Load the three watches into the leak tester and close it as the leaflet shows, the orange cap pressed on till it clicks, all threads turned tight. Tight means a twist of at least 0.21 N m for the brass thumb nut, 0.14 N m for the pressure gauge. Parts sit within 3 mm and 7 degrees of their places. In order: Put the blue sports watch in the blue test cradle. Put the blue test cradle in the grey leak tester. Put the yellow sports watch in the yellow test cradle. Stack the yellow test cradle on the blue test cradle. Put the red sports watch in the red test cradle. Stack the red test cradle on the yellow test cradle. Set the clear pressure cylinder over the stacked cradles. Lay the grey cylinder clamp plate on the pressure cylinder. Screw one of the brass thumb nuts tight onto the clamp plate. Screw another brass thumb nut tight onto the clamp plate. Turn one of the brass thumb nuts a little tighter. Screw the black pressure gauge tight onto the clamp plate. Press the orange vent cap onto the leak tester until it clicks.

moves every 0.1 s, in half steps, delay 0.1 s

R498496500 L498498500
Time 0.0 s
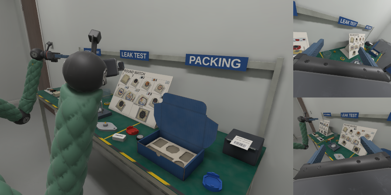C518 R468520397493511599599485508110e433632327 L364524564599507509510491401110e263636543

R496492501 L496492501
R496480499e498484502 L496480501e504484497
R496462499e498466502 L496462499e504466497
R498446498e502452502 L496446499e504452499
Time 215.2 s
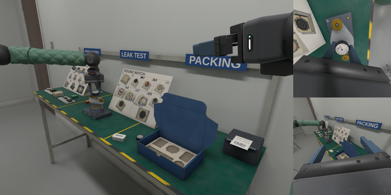C518 R541499334480511597597485521110e515611260 L425577500500600500403500474041e299516488

L498498498500618500500
L498498498500618500500
L498498498500616500500e511502502
L498498498500614500500
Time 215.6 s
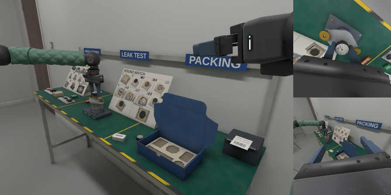C518 R541499334480511597597485521110e516611260 L425577500500600500416500554041e299516488

L498498498500614500500
L498498498500584500500
L498498498500538500500
hold
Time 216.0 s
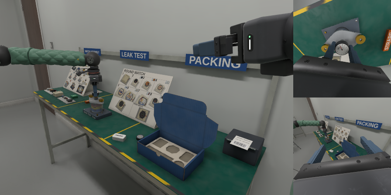C518 R541499334480511597597485521110e516611260 L425577500500600500475500597041e299517488

hold
L498498498500476500510
L498498498500450500507e511498502
L498498498500420500500
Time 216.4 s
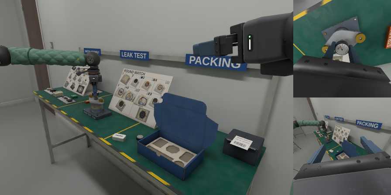C518 R541499334480511597597485521110e516611260 L425577500500600500473500596041e299517488

L500496498502398500500
L500496498500386500500e511502502
L500496500500386500500
L498496500500384500500e511500502
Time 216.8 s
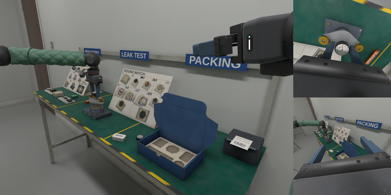C518 R541499334480511597597485521110e515611260 L425577500500600500419500559048e299516488

L498498498500386500500
L498496498500384498500e512498502
L500498498502384500500
L500496500502384500500
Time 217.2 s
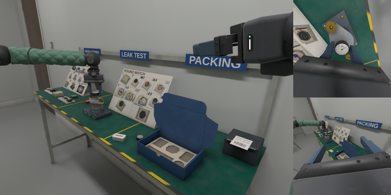C518 R541499334480511597597485521110e515611260 L425577500500600500402500481048e299516488

L500498498500384500500e511500502
L498498498500384498500
L498498498500384500500
L498496500500384500500
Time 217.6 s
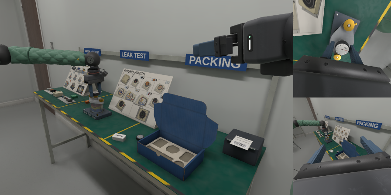C518 R541499334480511597597485521110e516611260 L425577500500600500447500415048e299515488

L498498500500386500500e511498502
L498498498500382500500
L498496498500382500500
L498496498502382500500
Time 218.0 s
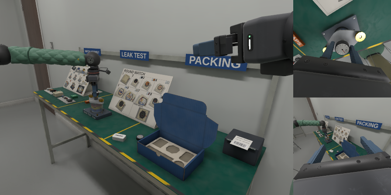C518 R541499334480511597597485521110e515611260 L425577500500600500525500403048e299515488

L498498498502384500500e511500502
L498498498500384500500
L498496500500384500500
L498498498500382500500e512498502
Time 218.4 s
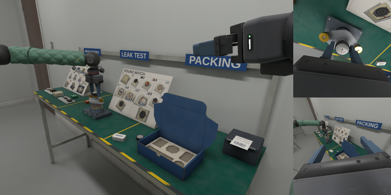C518 R541499334480511597597485521110e515611260 L425577500500600500588500453048e299515488

L500498498500382500500
L500496498500384500500
L498496498500384500500
L498498498500382500500e511498502
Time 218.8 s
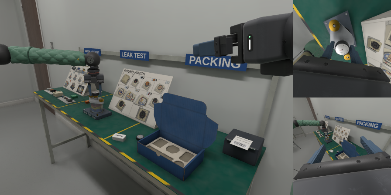C518 R541499334480511597597485521110e516611260 L425577500500600500595500533048e299515488

L498498498500384500500
L500496498502384500500
L498498498500416500500
L498496500500462500500
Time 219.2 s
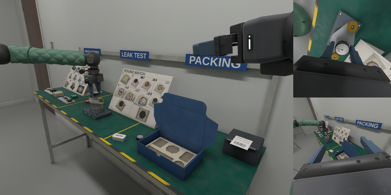C518 R541499334480511597597485521110e516611260 L425577500500600500539500592048e299515488

L498496500
hold
L500496498500502500482
L500496498500518500500
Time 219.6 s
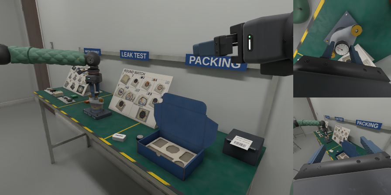C518 R541499334480511597597485521110e516611260 L425577500500600500523500597048e299515488

L498498498500540500500e511500502
L498498498500570498500
L498498498500596500500
L498498498500614500500e511502502
